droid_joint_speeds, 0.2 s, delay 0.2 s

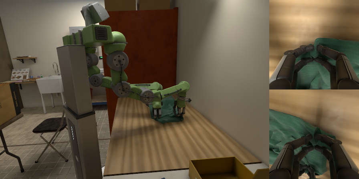R joints 21 5 50 46 153 122 -125, 557 -314 39, 12 23 -97, -42 -87 -26, 0, tips 18 -10 144, 18 6 143, -18 8 144, -18 -8 144. L joints -49 18 46 27 36 -111 -43, 428 -201 17, 0 0 -100, 62 79 0, 3, tips 18 12 142, 18 -7 140, -18 -8 140, -18 8 140. Torso joints 713. Base. Camera -378 -902 533, 62 74 -25, 76 -65 -5

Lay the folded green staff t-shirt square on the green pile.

[0.00, 0.00, 0.00, 0.00, 0.00, 0.00, 0.00, 1.00, 0.000, 0.000, 0.000, 0.000, 0.000, 0.000, 0.000, 0.000, 0.000, 0.000, 0.000, 0.000, 0.02, -0.01, 0.01, 0.00, 0.00, -0.01, -0.01, 0.91, 0.000, 0.030, 0.014, 0.000, -0.040, 0.017, 0.000, -0.036, 0.016, 0.000, 0.039, 0.016, 0.000, 0.000, 0.000, 0.00]
